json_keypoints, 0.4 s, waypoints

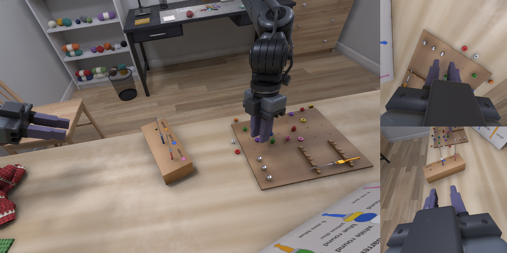R 210 -225 191, 7 85 -52, 100 -7 0, 30. L 344 267 99, 22 -7 -97, -95 -22 -20, 22. Base. Camera 648 17 512, -70 14 -70, 29 95 -10
{"right": {"points": [202.5, -327.3, 254.0, 185.2, -223.5, 191.0, 235.5, -227.3, 191.2]}, "left": {"points": [317.1, 275.2, 216.2, 323.7, 262.1, 95.2, 363.4, 271.3, 103.6]}, "base": [0.0, 0.0, 0.000]}

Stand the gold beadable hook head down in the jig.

{"right": {"points": [202.7, -327.2, 254.0, 185.3, -223.4, 191.1, 235.7, -227.2, 191.2]}, "left": {"points": [400.3, 329.9, 196.0, 390.6, 362.3, 79.0, 432.0, 361.4, 82.7]}}
